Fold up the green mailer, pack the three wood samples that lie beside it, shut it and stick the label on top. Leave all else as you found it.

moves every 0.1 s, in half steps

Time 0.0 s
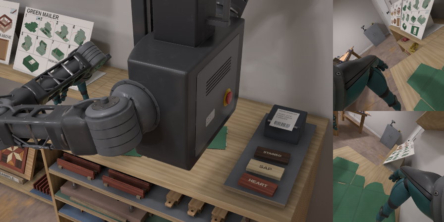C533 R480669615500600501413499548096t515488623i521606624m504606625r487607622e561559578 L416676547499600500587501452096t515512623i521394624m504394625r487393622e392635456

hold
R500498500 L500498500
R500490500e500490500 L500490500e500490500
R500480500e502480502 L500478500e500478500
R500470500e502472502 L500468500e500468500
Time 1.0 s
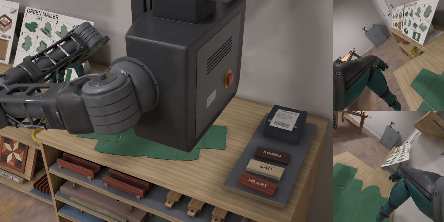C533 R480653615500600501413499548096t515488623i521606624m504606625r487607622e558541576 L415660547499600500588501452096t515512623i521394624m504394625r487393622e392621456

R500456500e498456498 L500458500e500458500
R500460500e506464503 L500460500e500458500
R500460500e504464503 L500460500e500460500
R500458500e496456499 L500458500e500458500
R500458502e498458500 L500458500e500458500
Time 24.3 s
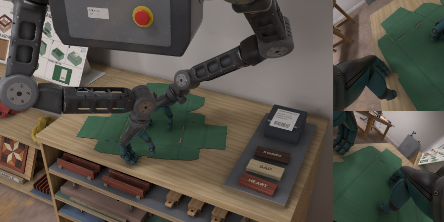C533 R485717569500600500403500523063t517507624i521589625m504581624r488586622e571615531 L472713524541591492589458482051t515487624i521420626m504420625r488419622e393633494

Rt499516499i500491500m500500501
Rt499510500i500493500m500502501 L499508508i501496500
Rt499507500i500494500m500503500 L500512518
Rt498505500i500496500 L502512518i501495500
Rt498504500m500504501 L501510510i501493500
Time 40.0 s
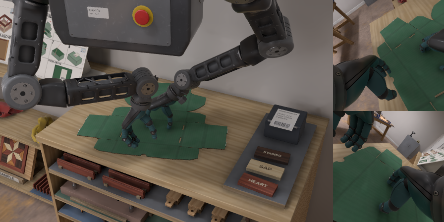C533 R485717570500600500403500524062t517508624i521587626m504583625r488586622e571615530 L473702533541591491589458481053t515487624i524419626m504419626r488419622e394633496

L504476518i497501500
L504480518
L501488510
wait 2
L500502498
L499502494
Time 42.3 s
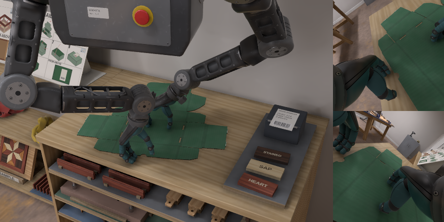C533 R485717570500600500403500524062t517508624i521587626m504584625r488586622e571615531 L471713524541591491588458480052t515487624i521420626m504419626r488419622e393632494

L499510496
L500500498i500499500
Li500498500
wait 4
L502500498
L502500500
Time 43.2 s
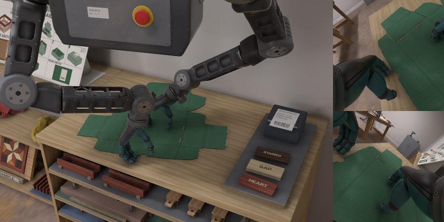C533 R485717570500600500403500524062t517508624i521587626m504583625r488586622e571615531 L471713525541591491588458480052t515487624i521420626m504419626r488419622e393632494

L502500504
L503502506
L503502508
L501500508
L501500506
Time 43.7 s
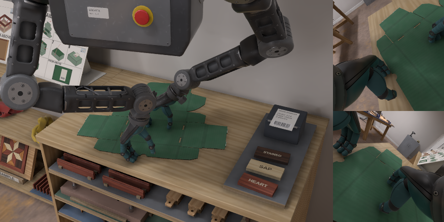C533 R485717570500600500403500524062t517508624i521587626m504583625r488586622e571615531 L472713527541591491588458480052t515487624i521420626m504419626r488419622e394633495

L501500506
L501502506
L501502510
L500500498
L499500496500500500500i502499500
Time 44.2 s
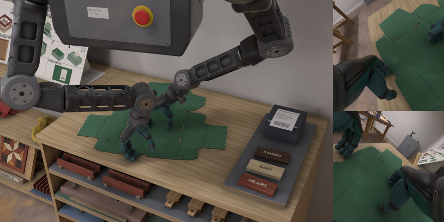C533 R485717570500600500403500524062t517508624i521587626m504583625r488586622e571615531 L472713528541591491589458480052t515487624i520420625m504419626r488419622e394633495

Li502499500
hold
Li502500500
hold
L500502500
L502502512i501499500
L503502522
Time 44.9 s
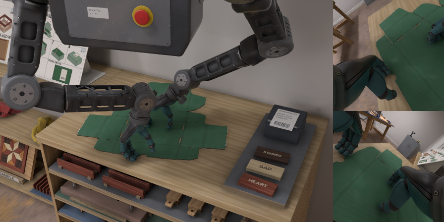C533 R485717570500600500403500524062t516508624i521587626m504583625r488586622e571615531 L472713528541591490589458481051t515487624i519421625m504419626r488419622e394633495

L505502522
L504500518
L504494516506502497500i505497501
L502486518
L502476518i506499500
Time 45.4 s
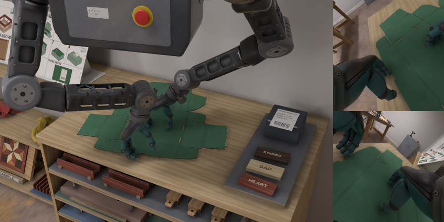C533 R485717570500600500403500524062t516508624i520587626m504584625r488586622e571615531 L472711529541591490589458481052t515487624i518419625m504419626r488419622e395633495

L502468518i505499500
L505466522
L505466526504502499500i506500500
L506466531e500504516
L507468535
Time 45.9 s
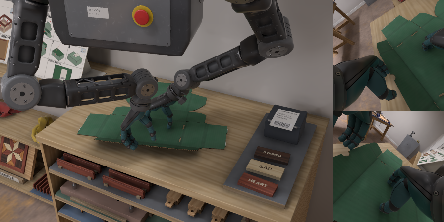C533 R485717570500600501403500524062t516508624i520587626m504584625r488586622e571615531 L473702532541591489589458482052t515487624i519419625m504419626r488419622e394633496

L507472537
L509478537i507500501
L508488529
Li507499501
Li507498501
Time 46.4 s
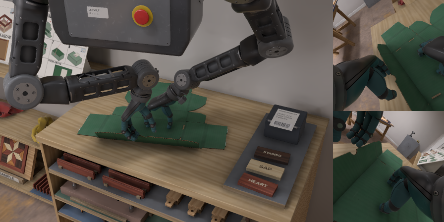C533 R485717570500600501403499524062t516507624i520586626m504583625r488586622e571615531 L473698536540591490589459481051t515487624i521422625m504419626r488419622e395634498

Li507497501
hold
L507508509
L505506491i506495501
L500504468504502498500
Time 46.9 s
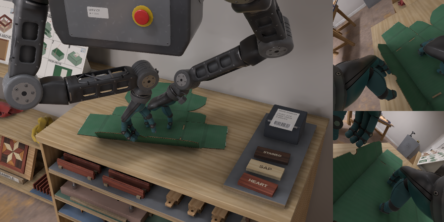C533 R485717570500600500403499524062t516507624i520586626m504583625r488586622e571615531 L473698534540591491589459481052t515487624i525420626m504419626r488419622e395634497

L495516446506506499500
L489530433510508501500i497500500e475486481
L491544445516508502500i495502500e481490490
L494552467518510502500i495502500e492496499
L498550482516510502500e499500504
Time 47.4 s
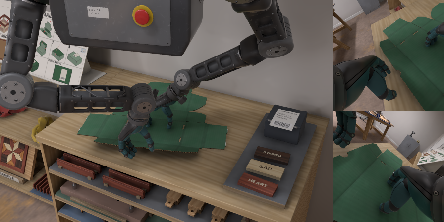C533 R485717570500600500403500524062t516508624i521587626m504584625r488586622e571615531 L471708523538593500588464469052t515487624i522419626m504419626r488419622e391631493

L499542494516510502500
L501522510516512498500
L501500524516512496500
L500476530511516495500
L501460526508522497500
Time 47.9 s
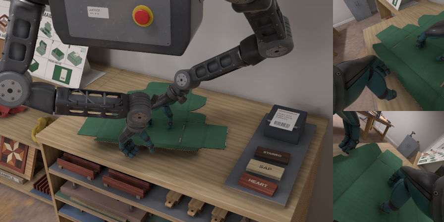C533 R485717570500600500403500524062t516508624i520587626m504584625r488586622e571615531 L471709528541591507582467454052t515487624i520420626m504419626r488419622e389632496

L501456536504526498500
L500462548500530500500i501499499
L497472559498534502500e473502556
L498484563496536502500
L496496565494536503500i502495500
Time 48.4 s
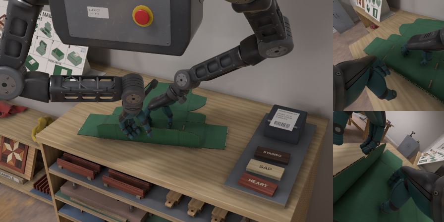C533 R485717570500600501403499524062t516508624i520587626m504584625r488586622e571615531 L471701540540592494566467433050t515487624i520423625m504419626r488419622e382631507

L494504563493536505500i502494500
L492514560495532505500
L493520553495526505500i502494501
L493524541497520504500
L496526531499516504500i501493501
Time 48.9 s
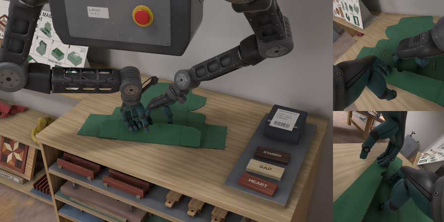C533 R485717570500600500403500524062t516508624i520587626m504584625r488586622e571615531 L470705553532593481549467420050t515487624i522424625m504419626r488419622e380631519

L496520519498510502500e501502524
Li501489500m500499500
Li501486500m501497500
Li501483500m501495500
Li501482501
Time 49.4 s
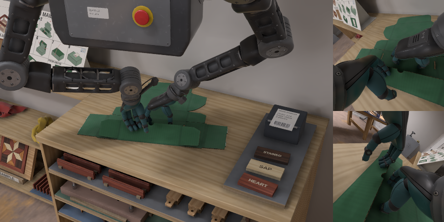C533 R485717570500600500403499524062t516507624i520586626m504584625r488586622e571615531 L470706554531593481548467418047t515487624i521427624m503423624r488419622e380632522

Li501481501m501494501
Li501480501
Li501479500m502494501
Li501478500
Li501477500m502495501
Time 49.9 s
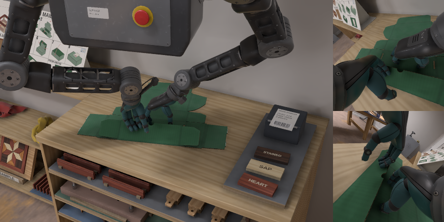C533 R485717570500600501403499524062t516508624i520586626m504584625r488586622e571615531 L470705553531593481548467418049t515487624i521425625m504420625r488419622e380632522

Li501477499m502495501
Li501476499
Li501475499
L497510506
L494498497500504502500i501474498
L488484483500506502500m501497500
L482478468502510504500i501476498m500501500
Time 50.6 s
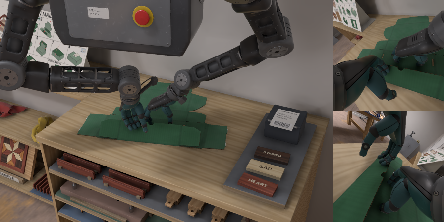C533 R485717570500600500403500524062t516508624i520587626m504584625r488586622e571615531 L469703551530593481545468417059t515487624i521409625m505416626r488419622e379631521

L480480452505512507500t500499500i501489499m499504499r500501500
L476482443507514511500t500498500i500501500m499501499r500499500
L472482439510516513500t500488499i499512501m499502499e478486487
L466480440512520515500t501477496i499518501m500505499
L463478446514522518500t503466490i499523499m500510498r500501500
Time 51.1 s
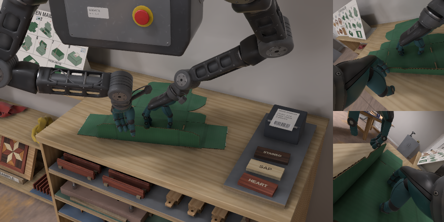C533 R485717570500600500403500524062t516508624i521587626m504584625r488586622e571615531 L461697537516598487534482408033t516469622i521419626m504422624r488418622e373627517

L463480460516524518500i500520498m500512498r500503500
L463486477520524514500t498522504i500499500m500498501
L457492491522526511500t497531508
L449494498522526511500
L446498507520522512500e463470523
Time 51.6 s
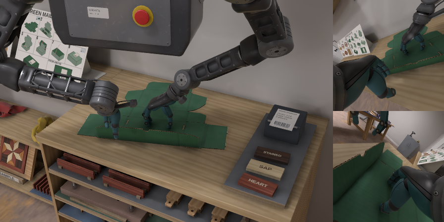C533 R485717570500600500403500524062t516508624i521587626m504584625r488586622e571615531 L448694534502600504513504401045t515483624i521422625m504423625r488421622e365622518

L451500512517518510500
L467502510511512505500
hold
hold
hold
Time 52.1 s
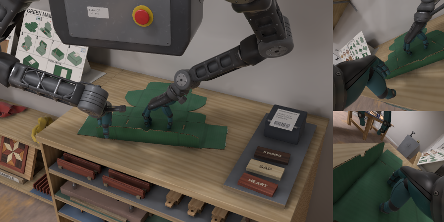C533 R485717570500600500403500524062t516508624i521587626m504584625r488586622e571615531 L443694536500599511506511401047t515484624i521422625m504422625r488421622e360617521

L475502497496512501500t500502500i500499500m500499500r500499500
L451504496492526501500i500498500m500497500r500498500
L441508499490532501500t500502500
L450514500490534501500t500502500i500498500r500498500
L462520501490530501500
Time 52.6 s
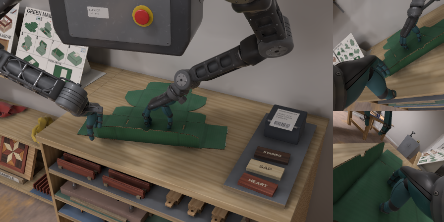C533 R485717570500600500403500524062t516508624i521587626m504584625r488586622e571615531 L431696536500600504481504402052t515487624i521420625m504420625r488419622e350605528

L476528501492524501500
L490544501494514501500
L497552504498504500500
L501540520504500498500
L501522536506500497500
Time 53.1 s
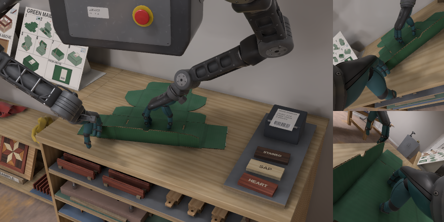C533 R485717570500600500403500524062t516508624i521587626m504584625r488586622e571615531 L429707540500600503472503404052t515487624i521419625m504420625r488419622e350605530

L504504550508500497500e505502520
L513490555508500497500
L525486553508500497500
L538488544508500497500t500503500i500497500m500496501r500497500
L548490528
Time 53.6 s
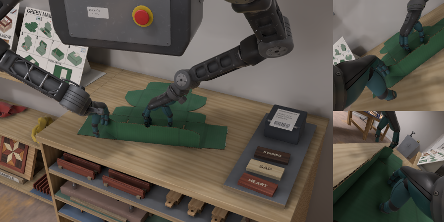C533 R485717570500600500403499524062t516508624i521587626m504584625r488586622e571615531 L436704554503600509473510404055t515488625i520419625m504418626r488417622e352607534

L550492514504498499500t500502500i501496500m500498500r500499500
L549496504i501497500
L544502498t501499500i501500500m500501500r500503500
L538504497500502500500t501493500i500504500m500502500
L534504498t501485498i500508499m500504499r500504500
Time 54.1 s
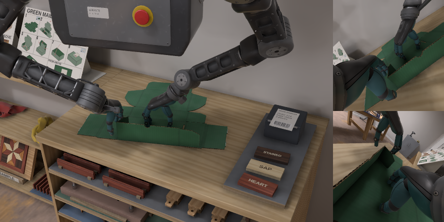C533 R485717570500600500403500524062t516507624i521586626m504584625r488586622e571615531 L447704555503599511473511404051t515485624i520420625m504418625r488419622e358614533

L530504494500502500500t502474495i500514498m500508498r500503500
L523504493t502473493i500516497m500510498r500505500e515514504
L519504492500504498500t501485496i500511498m500509499r500507500
L519504493t499512503i501495502m500502502r500505500
L517504492t500511504i501495502m500496502r500506500
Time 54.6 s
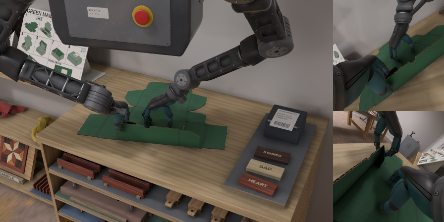C533 R485717570500600500403499524062t516508624i521587626m504584625r488586622e571615531 L454705554504599511471512405027t515471623i521430625m504428625r488427622e362618533

L513504492500502500500t500504502i500498501m500497501
L509504493500504500500t501493499i500504499
L509502493500506500500m500501499
L507502493t501492498i500504499m500502499
L507502495500504498500t501492497i500504499
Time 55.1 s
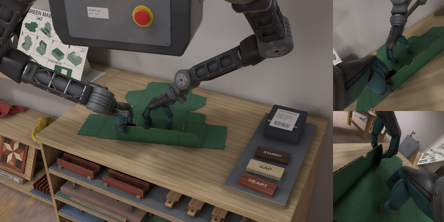C533 R485717570500600500403499524062t516508624i521587626m504584625r488586622e571615531 L456705553505599511468512406024t515469623i521433624m504427624r488430622e364620533

L505502495500504498500t501491497i500505499m500502500
L503502496500506500500
L505502493500508500500t501492498i500506499m500504500r500503500
L503500494500508498500i500506499
L503500494500510498500t501493499m500504499r500503500
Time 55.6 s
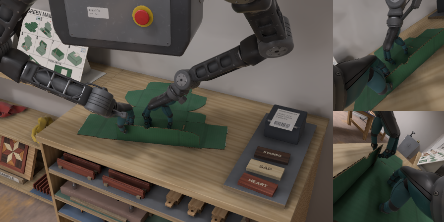C533 R485717570500600500403500524062t516508624i521587626m504584625r488586622e571615531 L457706552506599511462512408012t515462621i521439623m504431624r488433622e364619533

L503500496500512498500t501493499i500504500r500503500
L503502496500512498500m500503500r500503500
L503502494500512498500t502490497i500507498m500503500
Lt502486494i500509496m500503499
Lt503483493i500512496m500503499
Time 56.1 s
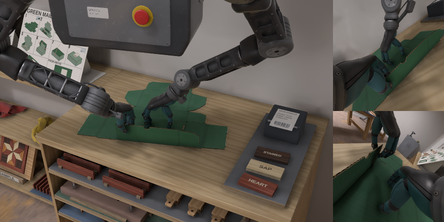C533 R485717570500600500403499524062t516507624i521586626m504583625r488586622e571615531 L457706551508599510454513412008t515461621i521439624m504436623r488436622e362618535

Lt503480491i500514495m500504499
L503500496t503477489i499516494m500504499
L501498496498496500500t503477488i499517493
L501496494498492500500t503477489m500504499r500504500
L499492496500490502500t502483493i500515495m500502500
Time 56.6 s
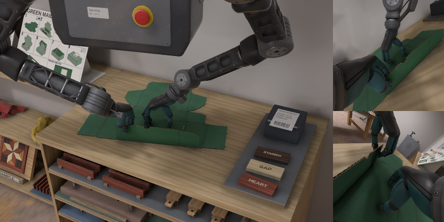C533 R485717570500600500403499524062t516507624i521586626m504584625r488586622e571615531 L457706551507599510458512410004t516458621i520438624m504442622r488438622e362618534

L500486498500490502500t501489496i500511497m500500501r500502500
L500482500500490502500t500496498i500504499m500499500r500498500
L500478502500490500500t500499499i500500499r500497500
L501474504500492500500t500501499i500498499m500497499r500495500
L499472504t500499499i500500499m500499500r500498500e495494509
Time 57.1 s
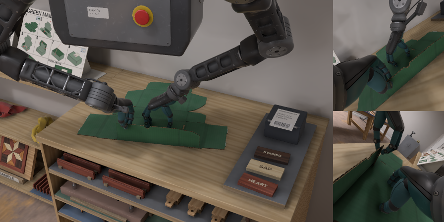C533 R485717570500600500403500524062t516508624i521587626m504584625r488586622e571615531 L457700552506599511466512407009t516462622i520436624m504439622r488435622e363618533

L499470508t500500499i500498500m500498500r500497500
L502468516498498502500t500508500i500493501m500493501r500493500
L500470532489494505500t499515502m500492502r500493500
L497474553479492509500t499514503m500492503r500495500
L490476576473490510500t499511502i501496501m500493502r500496500
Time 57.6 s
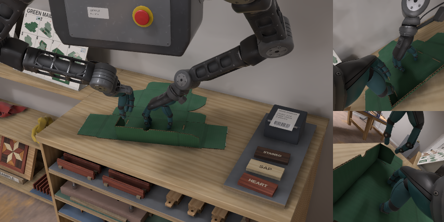C533 R485717570500600500403500524062t516508624i521587626m504584625r488586622e571615531 L457692561501600501470501405031t515476624i520430625m504430625r488428622e361616538

L483480591471488510500t500508501i501494501m500493501r500495500e499476559
L470488595471490510500t500506500
L457498592473490508500t500505500i500496500m500496500r500496500
L444512584473492508500t500504500i500497500m500497500r500497500
L439526574474492505500t500504500i500496499m500496500r500497500
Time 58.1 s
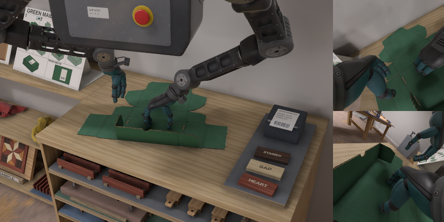C533 R485717570500600500403500524062t516508624i521587626m504584625r488586622e571615531 L446692585494597475479474406047t515484624i521422626m504422625r488421622e360608551

L435542561478494505500i500497500
L438556548480496505500r500498500
L450564533482498502500
L466564520486500502500
L483556506492500503500
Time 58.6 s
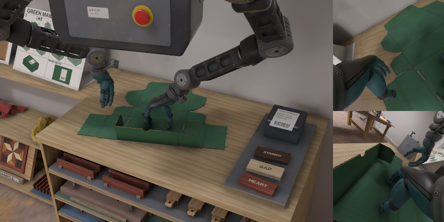C533 R485717570500600500403500524062t516508624i521587626m504584625r488586622e571615531 L433707595492591459482458411051t515486624i521420626m504420625r488419622e361607555

L492546501
L496528497498500500500
hold
hold
hold
L499502496
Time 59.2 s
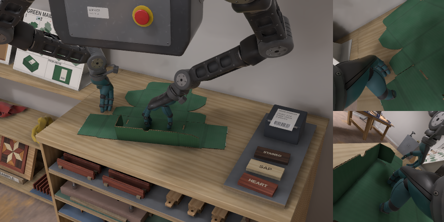C533 R485717570500600500403500524062t516508624i521587626m504584625r488586622e571615531 L432711595491590458482457411051t515486624i521420626m504420625r488419622e364610555

L501508496
L501510496
L501510496e502500504
L499500496
Li500498500
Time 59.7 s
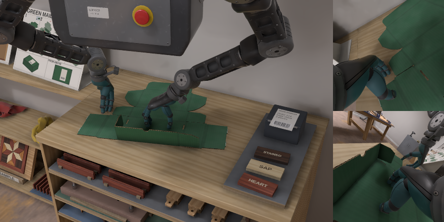C533 R485717570500600500403499524062t516508624i521587626m504584625r488586622e571615531 L433712595491591459482458411050t515486624i521421625m504420625r488419622e364610555

Li500498500
hold
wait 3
L503502496502500498500
L507502493
L509502493
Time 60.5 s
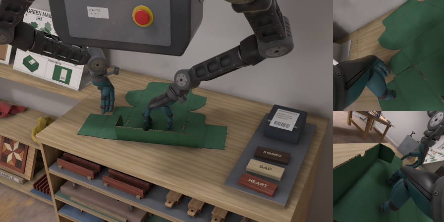C533 R485717570500600500403500524062t516508624i521587626m504584625r488586622e571615531 L434712595492591459482458411051t515486624i521420625m504420625r488419622e364610555

L509502495
L508502497
L508502497
L507502495
L509502495
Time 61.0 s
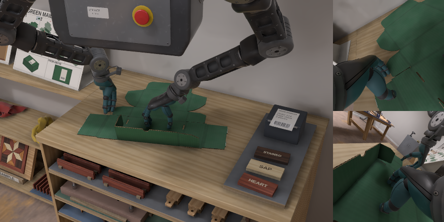C533 R485717570500600500403500524062t516507624i521586626m504583625r488586622e571615531 L436712595492591459482459411051t515486624i520420625m504420625r488419622e365611555

L511502493i501499500
L499502496i502499500
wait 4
Li502498500
hold
L505500493498502500500
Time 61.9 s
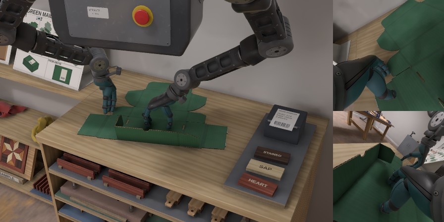C533 R485717570500600500403499524062t516507624i521586626m504583625r488586622e571615531 L435712595492591459482458411051t515486624i521420625m504420625r488419622e365611555

L507500493
hold
L507500495
L507492495
L509482495
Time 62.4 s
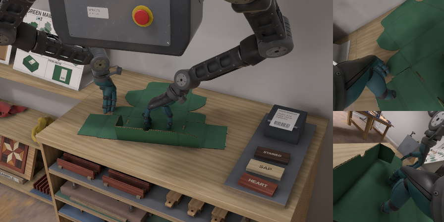C533 R485717570500600500403499524062t516507624i521586626m504583625r488586622e571615531 L435711594491591459483458411052t515486624i521419625m504420625r488419622e365611555

L511474495
L513468494i502500501
L518464496i502501501
L524464495
L527466492
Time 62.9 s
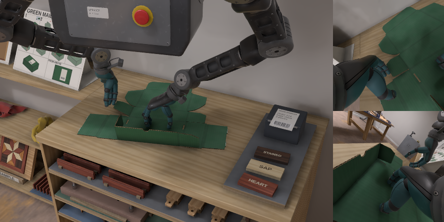C533 R485717570500600500403499524062t516507624i521586626m504583625r488586622e571615531 L438703594491591459483458411051t515486624i521421626m504420625r488419622e363609556

L529468490
L529474490
L527480490
L517490492
Li501498499
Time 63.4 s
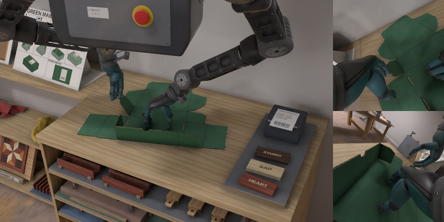C533 R485717570500600500403499524062t516507624i521586626m504584625r488586622e571615531 L444696593491591459482458411051t515486624i522421626m504420625r488419622e365609557

L501502496498500500500
hold
Li500498500
L494502497
L472508502502500500500
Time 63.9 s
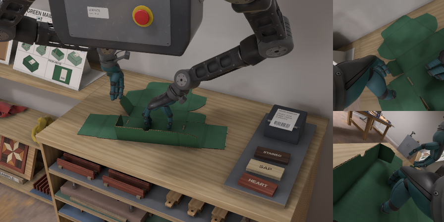C533 R485717570500600500403499524062t516508624i521587626m504584625r488586622e571615531 L444696593491591459482458411052t515486624i522419625m504420625r488419622e364609557

L450518506504500498500
L440536508505500489500i499501500
L448552503508500481500
L467558498507498479500
L489552495508498481500
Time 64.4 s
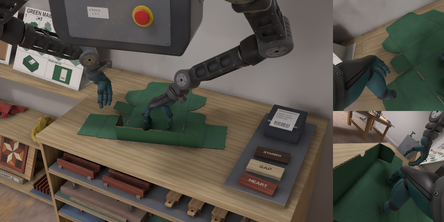C533 R485717570500600500403499524062t516507624i521586626m504584625r488586622e571615531 L432707595502593463478464409052t515486624i521419625m504420625r488419622e358605552

L507536491508498483500
L519518488508498485500
L533498488507498489500e503506494
L543482488505498493500
L551466489503500496500
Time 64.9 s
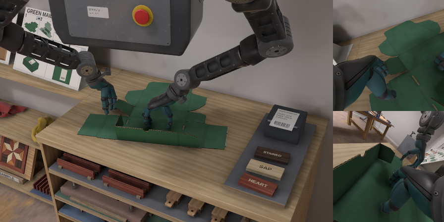C533 R485717570500600500403500524062t516507624i521586626m504584625r488586622e571615531 L439709593514594469476473407051t515486624i521420625m504420625r488419622e359607549

L557462485502502500500
L561464486503510506500
L563474488503520510500
L561490488504526516500
L559504488507528519500i501501501
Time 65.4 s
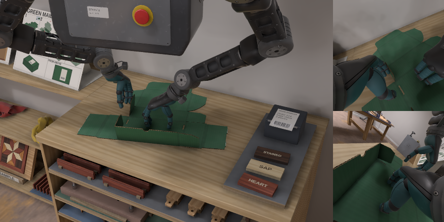C533 R485717570500600500403500524062t516507624i521586626m504584625r488586622e571615531 L454702590504596471466474409051t515486624i521419625m504420625r488419622e365613552

L551518489507526519500
L541528489506522517500
L529530490505516511500
L521530493502512504500
L512532496500510500500i500499500
